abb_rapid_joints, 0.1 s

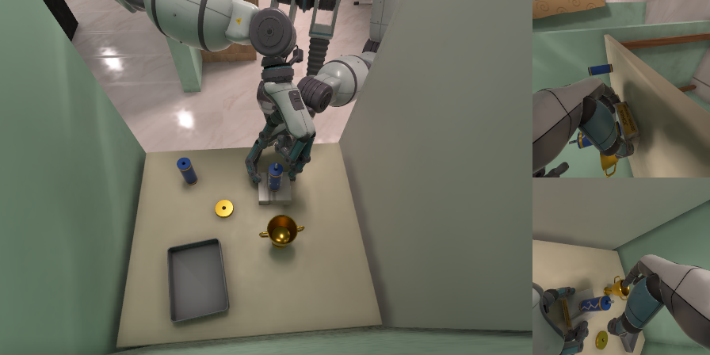R joints 104 29 -94 110 36 -64 32, 723 66 179, 37 -24 -90, 60 80 3, 55, tips 22 6 153, 21 109 154, 9 54 93. L joints 26 16 -25 114 6 -42 -63, 694 56 30, 84 25 -48, -28 96 1, 81, tips 20 -8 153, 29 -112 155, 5 -106 154. Torso joints 468. Base. Camera 1065 111 723, -46 -10 -88, -24 97 2
T_ROB_R: MoveAbsJ [104.0,29.3,-93.8,110.4,36.0,-64.1,32.5], vmax, fine, tool0;
T_ROB_R: g_MoveTo 55.1;
T_ROB_R: Set_thumb [21.5,6.1,152.8];
T_ROB_R: Set_index [21.1,109.1,154.2];
T_ROB_R: Set_middle [8.6,54.1,92.9];
T_ROB_L: MoveAbsJ [26.2,15.6,-25.2,114.3,6.4,-41.8,-62.6], vmax, fine, tool0;
T_ROB_L: g_MoveTo 80.9;
T_ROB_L: Set_thumb [20.2,-7.6,153.0];
T_ROB_L: Set_index [28.9,-111.5,154.6];
T_ROB_L: Set_middle [4.6,-106.4,154.4];
Set_torso [467.7];
Set_base [0.0,0.0,0.0];

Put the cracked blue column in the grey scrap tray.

T_ROB_R: MoveAbsJ [102.8,29.1,-94.2,109.7,34.7,-63.4,32.6], vmax, fine, tool0;
T_ROB_R: g_MoveTo 43.6;
T_ROB_R: Set_thumb [21.5,14.9,152.8];
T_ROB_R: Set_index [21.1,100.4,154.2];
T_ROB_R: Set_middle [8.6,54.2,92.5];
T_ROB_L: MoveAbsJ [26.2,15.7,-25.3,114.0,6.7,-41.7,-62.5], vmax, fine, tool0;
T_ROB_L: g_MoveTo 66.4;
T_ROB_L: Set_thumb [26.6,-38.8,150.1];
T_ROB_L: Set_index [28.8,-88.8,153.7];
T_ROB_L: Set_middle [5.1,-96.3,152.4];
Set_base [0.2,0.0,0.0];
